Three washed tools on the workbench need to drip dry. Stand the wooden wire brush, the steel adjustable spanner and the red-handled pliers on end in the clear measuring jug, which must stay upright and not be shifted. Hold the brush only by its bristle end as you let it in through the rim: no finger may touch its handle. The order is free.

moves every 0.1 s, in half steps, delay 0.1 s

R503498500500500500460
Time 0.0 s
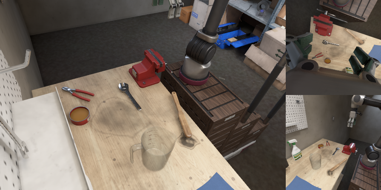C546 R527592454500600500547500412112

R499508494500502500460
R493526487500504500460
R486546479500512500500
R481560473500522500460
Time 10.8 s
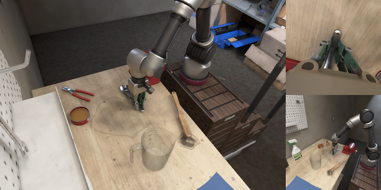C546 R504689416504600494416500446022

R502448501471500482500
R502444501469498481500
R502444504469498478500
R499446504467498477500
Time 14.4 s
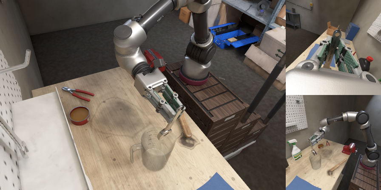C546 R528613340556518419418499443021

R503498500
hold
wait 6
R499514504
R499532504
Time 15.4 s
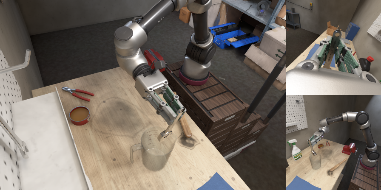C546 R528614339556518419418499443022

R498552503502500501500
R499564502
R499574502504500501500
R498576503
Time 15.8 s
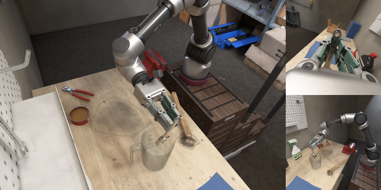C546 R527625340555519419417499444022

R499578504503500502500
R498576503503500502500
R498568503
R498556503503500502500
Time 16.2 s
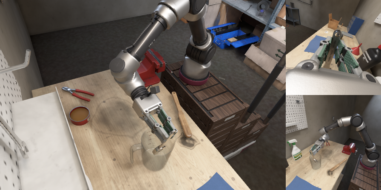C546 R527642340555521419417500444022

R500542503
R500528503
R500518503
R500508503
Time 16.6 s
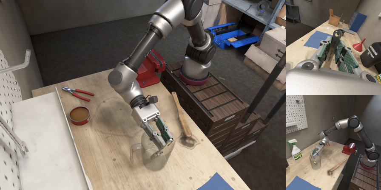C546 R526652340555523420417500444022

hold
hold
R502496501
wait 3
R502498501
R502500501
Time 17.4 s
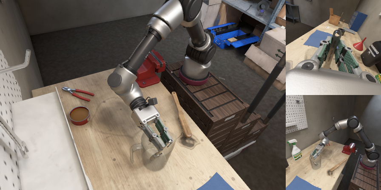C546 R526654340555523420417500444022

R500502503
R502504504
R500506503
R502496501
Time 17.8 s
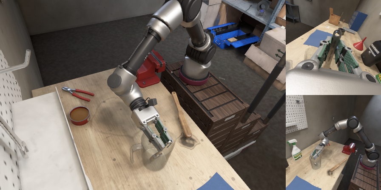C546 R526655340555523420417500444022

hold
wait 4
R502496501500500500512
hold
hold
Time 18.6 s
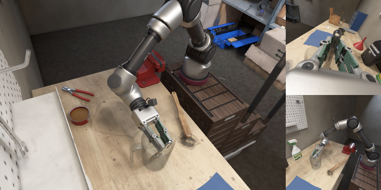C546 R526655340555523420417500444022

hold
hold
hold
R499496504
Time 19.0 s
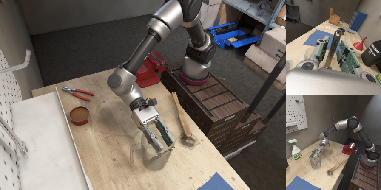C546 R526655340555523420417500444034

R492488517
R480478533
R465468552503498502500
R454464566508494506540
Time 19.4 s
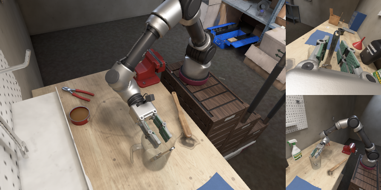C546 R523652345555524420417500444034

R443466577517490511540
R437470582523488515540
R433476584527486521540
R431480583527484524540
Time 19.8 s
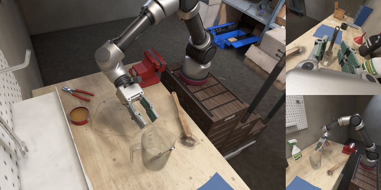C546 R510646361557538428422500438050

R428486581527482524522
R426490580527482524500
R425492581526484525500
R425492581525484527500
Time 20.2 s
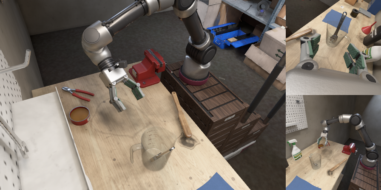C546 R494644378557560444430500429084

R425496581525484527500
R425502578524484528500
R423506580524482528500
R423508580522482530500
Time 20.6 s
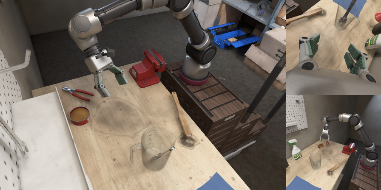C546 R478644395549578462439500421084

R425514578522484530500
R426520577521484531500
R426532574520484533500
R430542572520482533500
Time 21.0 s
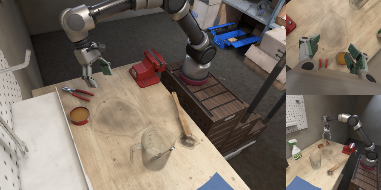C546 R461648411535592479449500414084

R440560562518482532500
R448576551517484533500
R461592538516484532500
R473598525514484531500
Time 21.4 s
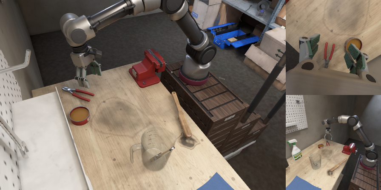C546 R448662423515599493459500409084

R487590513510488523500
R496574505505494516500
R500554500503498510500
R503534500
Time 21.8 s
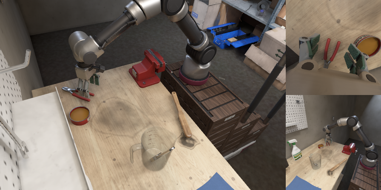C546 R446680426501600500466500406084

R503516500
hold
R502500501
hold
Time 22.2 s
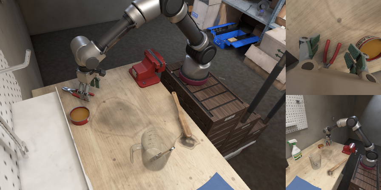C546 R446684426500600500466500406084

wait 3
R503498500
R502496497
hold
R503496500
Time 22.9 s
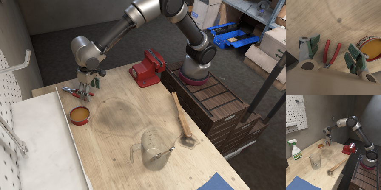C546 R446684426500600500466500406084

hold
hold
R503510500
R501524498
R501530498
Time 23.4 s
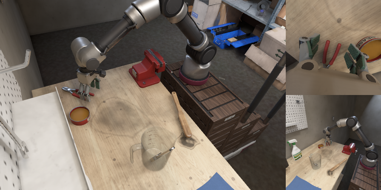C546 R446686426500600500466500406084

R503526500500498500460
R503520500500498500460
R503514500500500500460
hold
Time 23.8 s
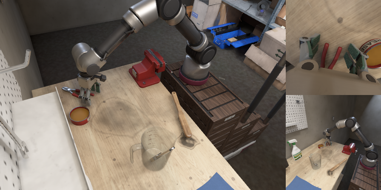C546 R446692426501600500467500406077

R503498500499500502460
R502500501502500501490
R502500501502500501490
R502500501500500500490
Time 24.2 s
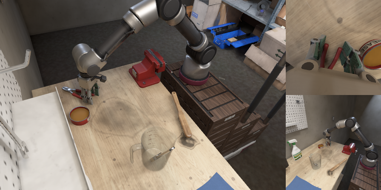C546 R446692425500600500466501406053

hold
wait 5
R502490501498500493500
R502476501495500486500
R504462501493504480500
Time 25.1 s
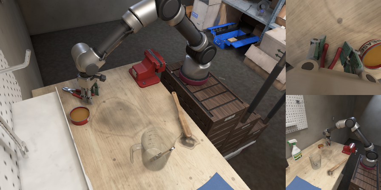C546 R446691425504600499467500406053

R506452499491506475500
R508448499488510473500
R510448497486514472500
R515444494485518471500
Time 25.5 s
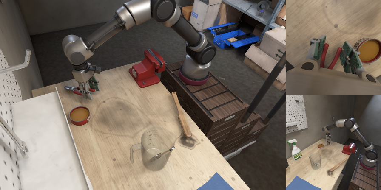C546 R447682425522597491461500408053

R517438491485518471500
R521420489486516472500
R524404485485516473500
R527394485484514478500
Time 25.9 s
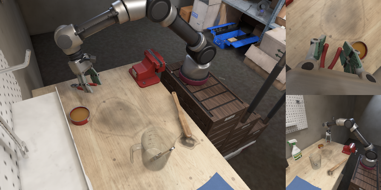C546 R451668423539589478450500413053

R529392482487512480500
R531390479489512481500
R535392474486512482500
R538396471486512482500
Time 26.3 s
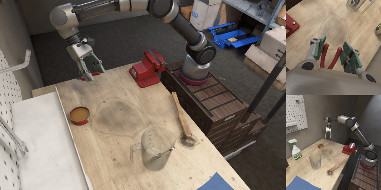C546 R456647419549580466442500419053

R541398466485512483500
R546402460485512483500
R550408455485512483500
R558422444485512483500
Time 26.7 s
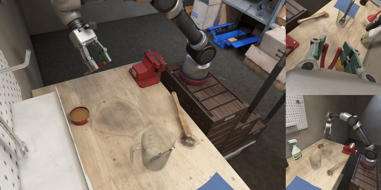C546 R465627411555569453435500424053

R567436436483514482500
R572452429483514482500
R573466425482512484500
R575478422484512485500
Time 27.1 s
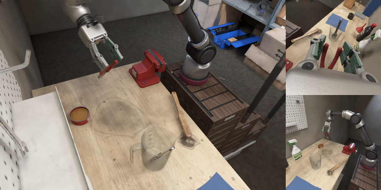C546 R478616397558556441428500430053

R577482420485512486500
R575484419486512489500
R575486419486510489500
R575488419487510490500
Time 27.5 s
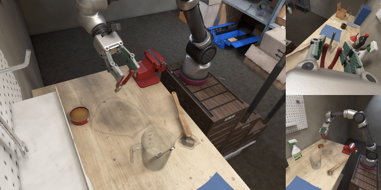C546 R494613380558543431423500436053

R573490418487510490500
R573492418487508490500
R572494419489508491500
R574494420488506493500
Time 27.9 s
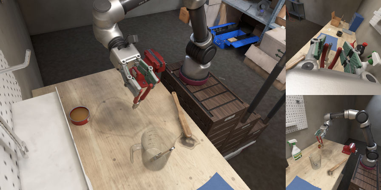C546 R509612363556532424419500441053

R573496422488504493500
R562498429490502493500
R551498443494502495500
R538496461495502496500
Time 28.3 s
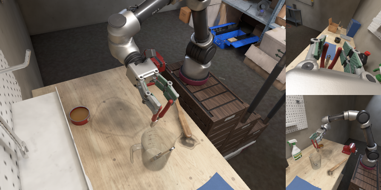C546 R522612347556524420418500443053

R525496477
R514498488
R508496493
R504496498
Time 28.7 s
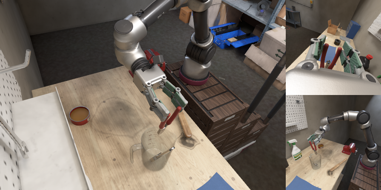C546 R527612342555522420418500443053

hold
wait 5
R502496504
hold
hold
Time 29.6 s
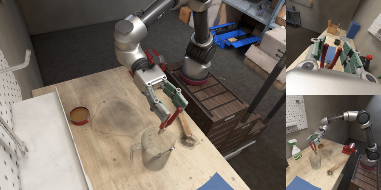C546 R527612342555522420418500443053

hold
R502514501
R499534502
R496556502
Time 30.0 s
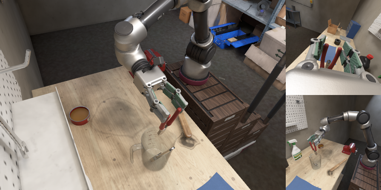C546 R527615342555522420418500443053

R495568504
R495576504500500503500
R493580502
R493582502
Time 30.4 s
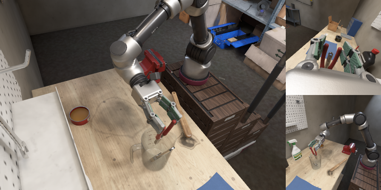C546 R525630343555522419418499443053

R493580502
R495572504502500501500
R498560503
R498544503
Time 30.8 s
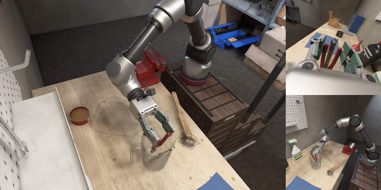C546 R523647343555523419417499444053

R499530502
R500518503
R502510501
hold
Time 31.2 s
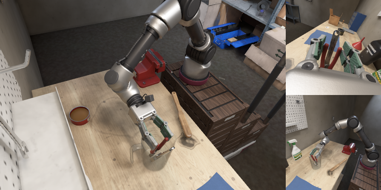C546 R523653343555523419417499444053

hold
R502496501
hold
hold
hold
R502498501500500500510
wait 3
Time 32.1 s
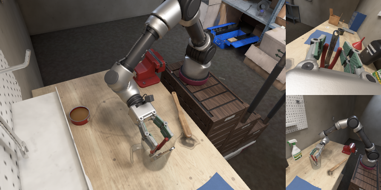C546 R523653343555523420417499444054

hold
hold
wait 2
R492490517
R483482535500500503500
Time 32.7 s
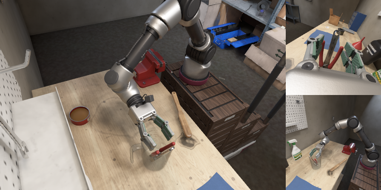C546 R523653343555523420417499444063

R474470553506502505500
R474462563514504508496
R486460565522508514500
R502464560527510518500
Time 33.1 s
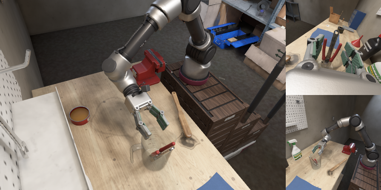C546 R518648353553528420417499445063

R523468553531512519500
R537474546532512517500
R551478539532510517500
R557484534532510517500
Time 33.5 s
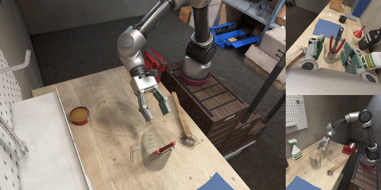C546 R521642364542550424413499451059

R561488532534512518500
R562490530533512516500
R563496526533512516500
R563502523535510514500
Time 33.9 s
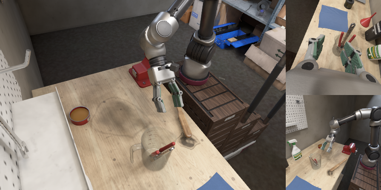C546 R533640371529571436409499458059

R564508522533510513500
R561514522533512513500
R557526518533512513500
R551536516534512511500
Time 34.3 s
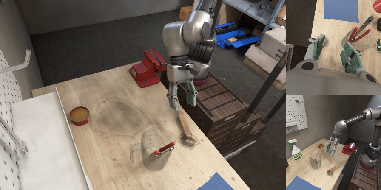C546 R546643376517587453406500466059

R542546514534512511500
R535552514533512510500
R526560512534512508500
R518564509535510507500
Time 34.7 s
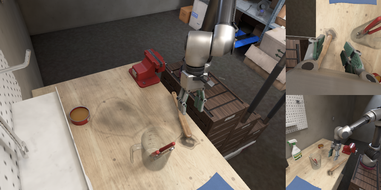C546 R555652379506597475404499473059

R514564505535510507500
R511564506532510507500
R506564505526510505500
R504560505519506502500
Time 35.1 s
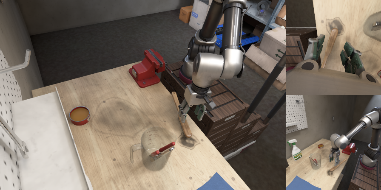C546 R558666381499600500402499481059

R502546504512504501500
R503530502
R502514501
R500504503
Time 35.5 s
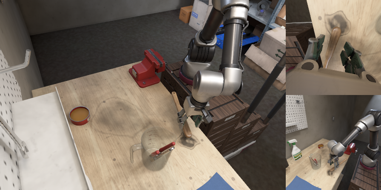C546 R558677381498599510401500484060

R500500503
hold
hold
hold
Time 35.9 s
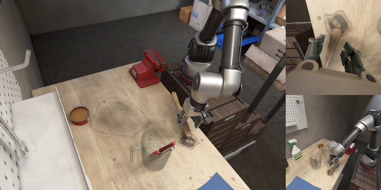C546 R558678381498599510401500484060

R502512501
R502528501
R500536503
R500534503500500500460
R502524501500500500460
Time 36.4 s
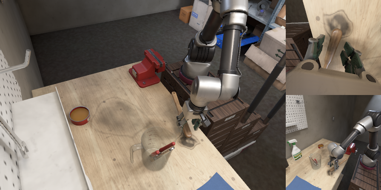C546 R558683381498599510401500484059

R503516502500500500460
R502506504500500500460
R500500503498500499461
hold
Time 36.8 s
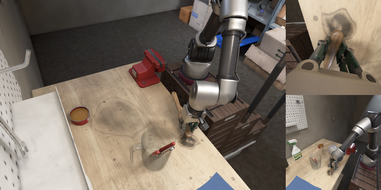C546 R558688381498599510401500484029

hold
hold
R502498501
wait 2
R502480501493500500500
R500458503484498498500
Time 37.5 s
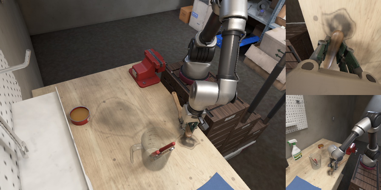C546 R558688381499599510401500484029

R504430505477498497500
R505410504471496495500
R508394503469492494500
R510386500469490494500
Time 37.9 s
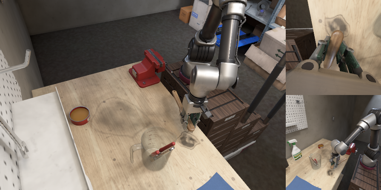C546 R559675381501600494402500483029

R508384493469488494500
R503386487468486493500
R496386482467486490500
R490388477467486490500
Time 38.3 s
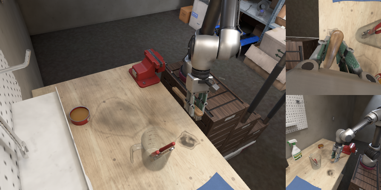C546 R560652380507595471403499474029

R484392472466486489500
R478396466467486487500
R471402462467486487500
R466408459467486487500
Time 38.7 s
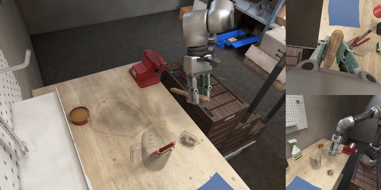C546 R556629374519584450406500465029

R460416454467486484500
R454422452467484484500
R446430449468484483500
R441438445468486483500
